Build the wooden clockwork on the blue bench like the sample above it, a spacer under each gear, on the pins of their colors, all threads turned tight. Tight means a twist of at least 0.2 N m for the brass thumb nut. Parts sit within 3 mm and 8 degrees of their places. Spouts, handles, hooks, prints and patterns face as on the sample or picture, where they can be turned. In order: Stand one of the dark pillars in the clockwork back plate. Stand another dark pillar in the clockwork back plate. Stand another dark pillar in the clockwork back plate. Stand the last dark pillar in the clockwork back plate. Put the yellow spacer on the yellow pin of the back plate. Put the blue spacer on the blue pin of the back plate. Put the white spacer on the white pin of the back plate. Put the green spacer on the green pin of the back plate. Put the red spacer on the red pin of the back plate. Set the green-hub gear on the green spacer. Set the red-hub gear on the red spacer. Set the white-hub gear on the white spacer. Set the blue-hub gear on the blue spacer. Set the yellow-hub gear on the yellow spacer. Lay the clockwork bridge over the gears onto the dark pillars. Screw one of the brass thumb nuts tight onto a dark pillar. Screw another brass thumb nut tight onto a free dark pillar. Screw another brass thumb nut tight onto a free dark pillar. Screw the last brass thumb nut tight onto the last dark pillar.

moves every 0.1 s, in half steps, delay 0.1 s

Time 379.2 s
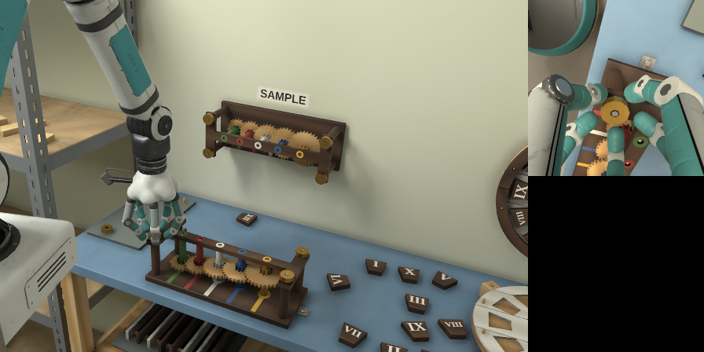C526 R449637470500600500581500559038t500473646i526491647m516522647r484521647l475491647e421489422

R500498497500398500500
R500498500500398500500
R500500500500398500500
R500500497500398500500
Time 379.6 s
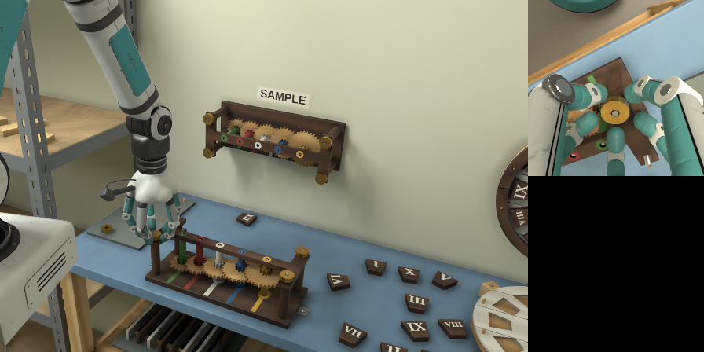C526 R449637470500600500516500599038t500473646i526491647m516522647r484521647l475491647e421489422

R500498497500398500500
R501498498500396500500
R501500498500396500500
R500502497500398500500
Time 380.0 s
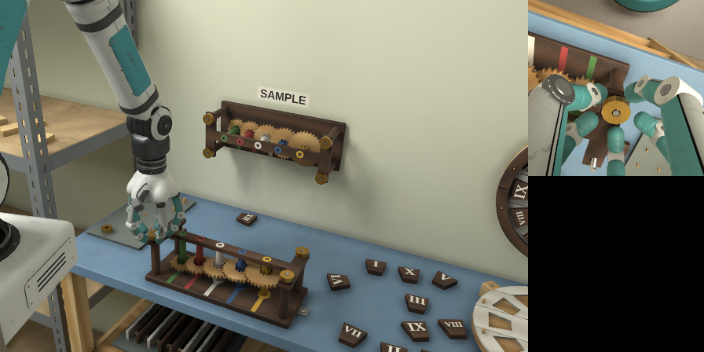C526 R449637470500600500441500581038t500473646i526491647m516522647r484521647l475491647e421489422

R500500497500398500500t500501500i498501500m499499500r501499500l502501500
R500500497500398500500t500505500i495502500m497496500r503496500l505502500
R501500498502402501500i495502500m497496500r503496500l505502500
R501500498502436501500t500505500i495502500m497496500r503496500l506502500
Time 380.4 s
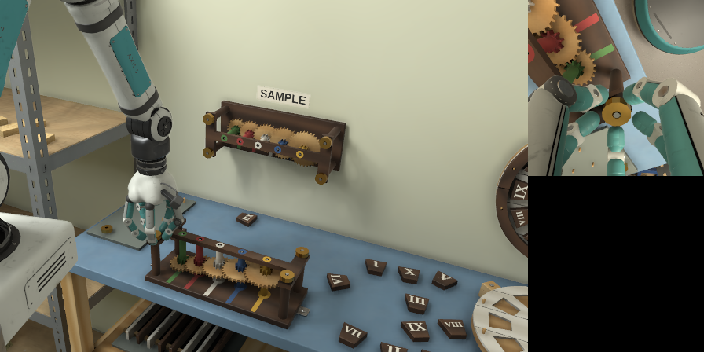C526 R449638470500600500403500525035t500475647i524492647m515520647r485520647l476492647e421489423

Rt500505500i494502500m496495500r503496500l506502500
Rt500505500i499500500r503496500l506502500
Rt500505500m500499499r503495500l501500499
R500500497500504500500t500504498i491502496m495493496r504495497l508503496
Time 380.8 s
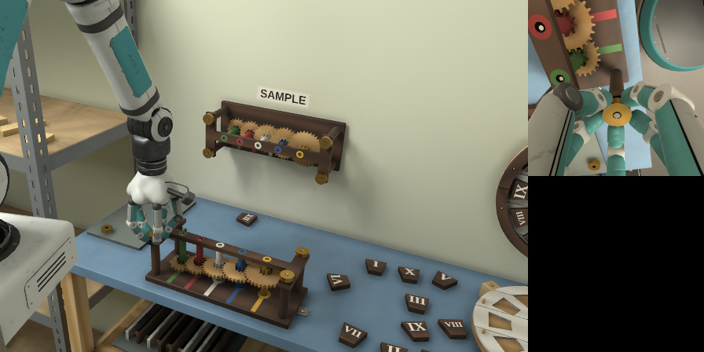C526 R449638470500600500400500497025t500481647i521494648m512517648r488516648l481494648e422489423

R500500497500538500500t500510494i481506490m489485490r509488491l517505490
R500500497500578500500t500513492i478507488m487482488r511485488l521507488
R501498498500598500500t500513492i479507488m487483488r511484488l521506487
R501498498500602500500t500515491i477507486m485482486r513483487l523507485
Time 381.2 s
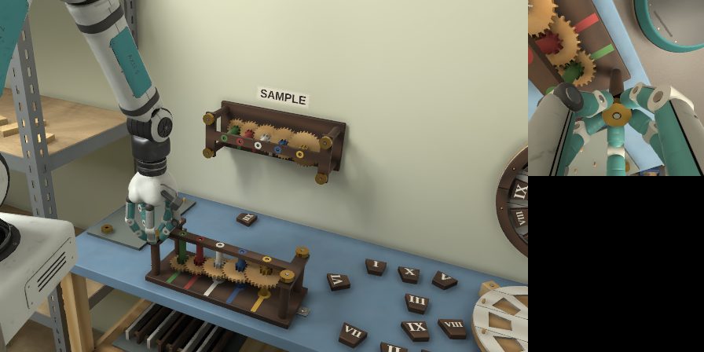C526 R449638470500600500407500536022t500482646i519494647m512515647r489515646l482495647e422489423

R498498499500602500500t500517490i474508484m483479484r515481485l526507483
R498498499500602500500i474507483r515481484
R500498500500602500500
R500498500500600500500r515481485
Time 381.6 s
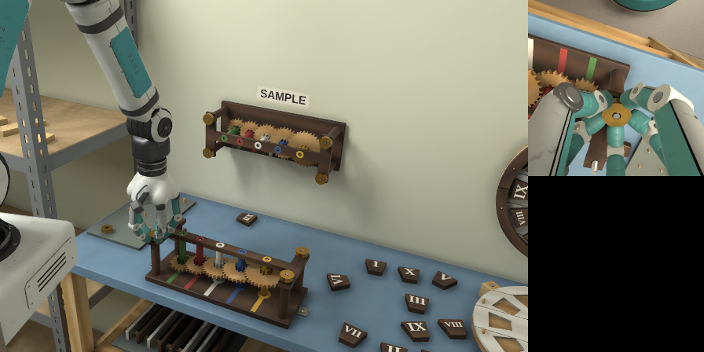C526 R449638470500600500459500591021t500482646i519495647m512515647r489514646l482495647e421489423

R500498500500596500500m484480484
R500498500500588500500
R500498500500580500500
R500498500502574501500
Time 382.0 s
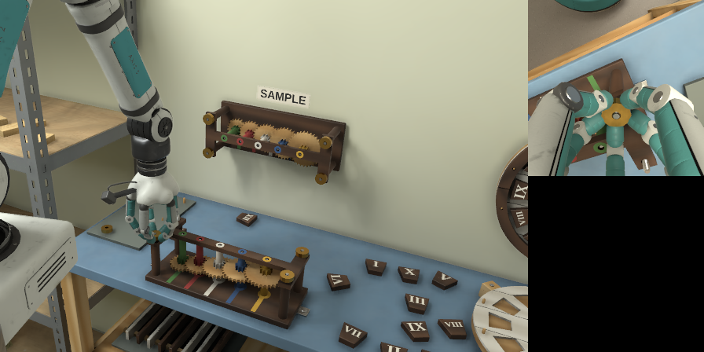C526 R449638470500600500528500596021t500481646i519495647m511515646r489514646l482495647e422489423

R500498500502570501500i474507484r516482485l527506483
R500498500500570500500
R500498500500568500500
R500498500501568498500
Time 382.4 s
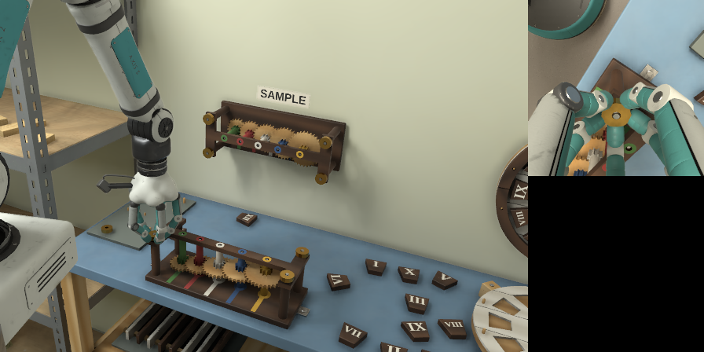C526 R449638470500600500574501568021t500481646i519494647m512515646r489514646l482495647e422489423

R500498500501558498500
R499498502500540500500m483481485l527505483
R499498502500528500500
R499498502500524500500
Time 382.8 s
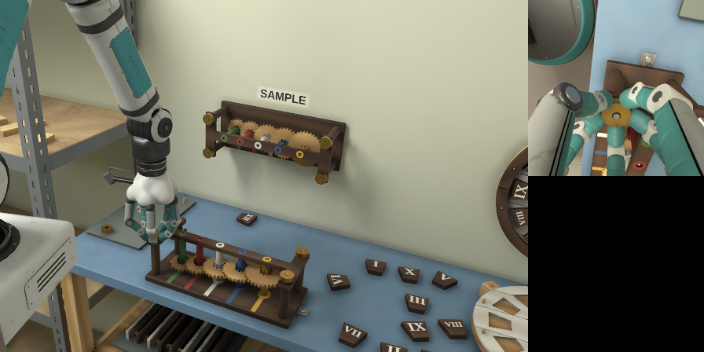C526 R449638470500600500594500535021t500482646i519494647m512515647r490514646l482495647e422489423

R499498502500522500500
R502498501503522500500m482482484r514481485l527504483
R502498501503534500500
R499498502500554500500
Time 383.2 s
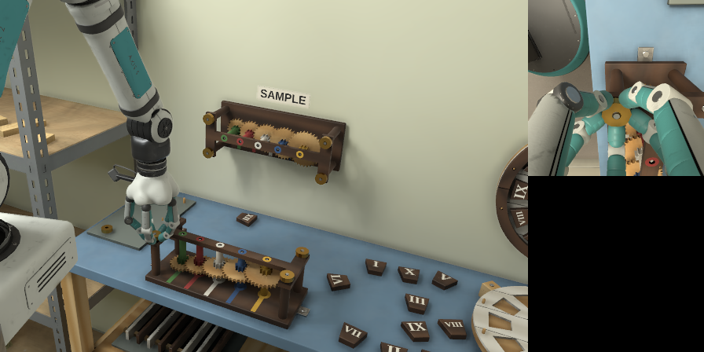C526 R449638470500600500598500517021t500482646i518493647m513514647r490515646l482494647e422489423

R500498503500566500500
R500498503500568500500i475509484m480482484r513480485
R500498503500558500500
R502498501500542500500t500517489i475511484m478484484r511479485l527503483
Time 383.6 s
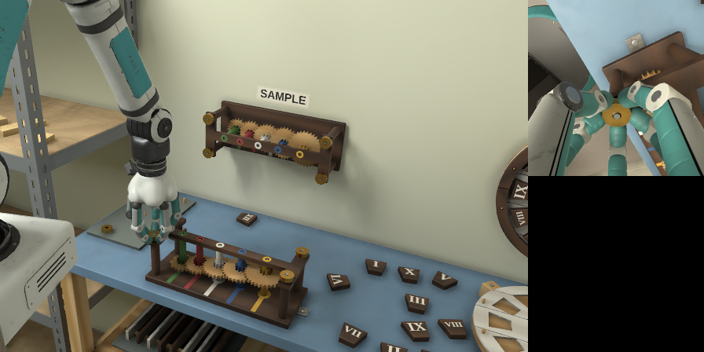C526 R449638470500600500596500471021t500482646i518492647m514514647r492516646l483495647e422489423

R502498501501530498500
R502498501501524498500
R501498498500496500500i476513484m476485484r509478486l527501484
hold
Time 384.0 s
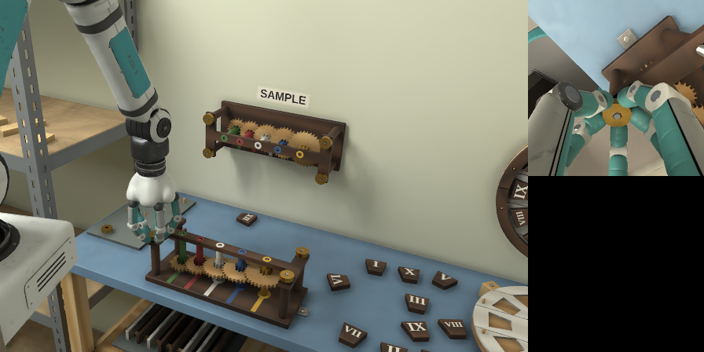C526 R449638470500600500589500454022t500482646i518492647m515513647r492516646l483495647e421489423

hold
Rm476485483r509478485l527502483
hold
R501498498500506500500
R501498498500522500500t501517490i477513484m475486483r509477485
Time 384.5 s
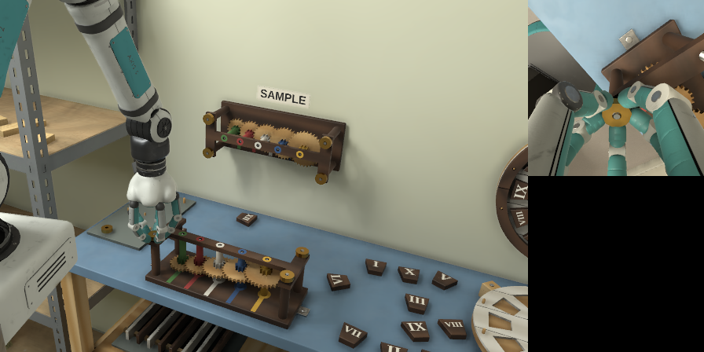C526 R449638470500600500591500458021t500481646i518493647m514514647r491515646l483494647e421489423

R500498500502538501500
R502498501502544501500
R502498501500544500500
R502498501500528500500t501518490i477515484r507476485l527502483
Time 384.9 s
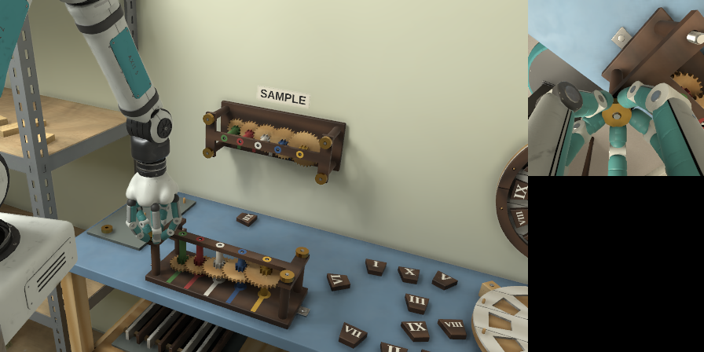C526 R449638470500600500580500440022t500481646i518492647m513515647r491516646l483494647e422489423

R503498502500512500500t501518490i477516484m480483484l526501484
Rt501517490i477517483m483481484r505474485l525500484
hold
Rt501513493i481510489m487485489r507481489l519502489
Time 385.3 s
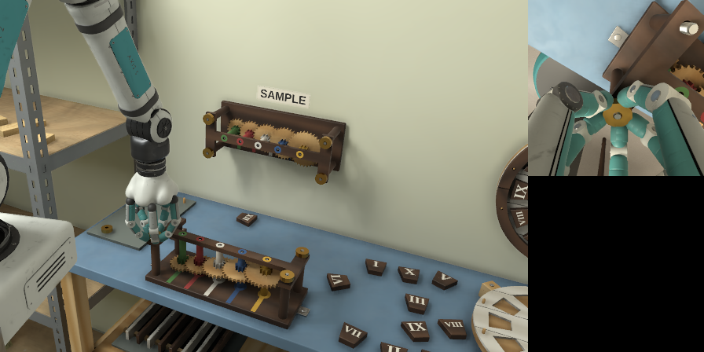C526 R448638470500600500573500431021t500482646i518492647m508518646r493516646l484495646e422489423

R503496502t500505498i494505497m495495497r501493497l507500497
R503494502t500499500i501500500m500501500r499500500l500499500
Rr499500500l500499500
Rt500500499m500500499r499500499l500499499
